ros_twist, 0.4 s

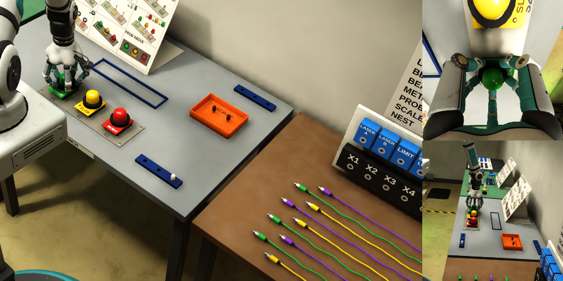R 476 287 44, -1 0 -100, -62 78 0, 53, tips 0 -34 147, 32 -10 147, 20 28 147, -20 28 146, -32 -11 147. Base. Camera -356 -773 1214, 59 36 -72, 63 -77 13

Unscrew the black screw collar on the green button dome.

twist: {linear: {x: 0.000, y: 0.000, z: 0.006}, angular: {x: 0.02, y: -0.01, z: 1.98}}
gripper: {position: 0.038}
thumb: {thumb_x: 0.000, thumb_y: 0.000, thumb_z: 0.000}
index: {index_x: 0.000, index_y: 0.000, index_z: 0.000}
middle: {middle_x: 0.000, middle_y: 0.000, middle_z: 0.000}
ring: {ring_x: 0.000, ring_y: 0.000, ring_z: 0.000}
little: {little_x: 0.000, little_y: 0.000, little_z: 0.000}
cmd_vel: {linear: {x: 0.000, y: 0.000}, angular: {z: 0.000}}
